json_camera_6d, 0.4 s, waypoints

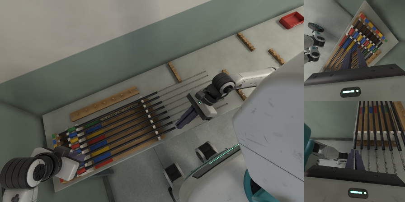R 125 108 714, -52 67 53, -38 -74 56, 6. L -276 208 595, 0 21 98, -94 -34 7, 20. Base. Camera 775, -8 -38 -92
{"right": {"position": [0.125, 0.108, 0.714], "rotation": [-0.768, -0.091, -0.634, -0.375, -0.737, 0.561], "gripper": 0.006}, "left": {"position": [-0.276, 0.208, 0.595], "rotation": [-0.348, 0.917, -0.195, -0.937, -0.341, 0.072], "gripper": 0.020}, "base": [0.000, 0.000, 0.000]}

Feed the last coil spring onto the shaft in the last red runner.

{"right": {"position": [0.123, 0.110, 0.714], "rotation": [-0.764, -0.097, -0.638, -0.377, -0.736, 0.563], "gripper": 0.019}, "left": {"position": [-0.277, 0.209, 0.596], "rotation": [-0.348, 0.917, -0.194, -0.938, -0.340, 0.072], "gripper": 0.020}, "base": [0.000, 0.000, 0.000]}
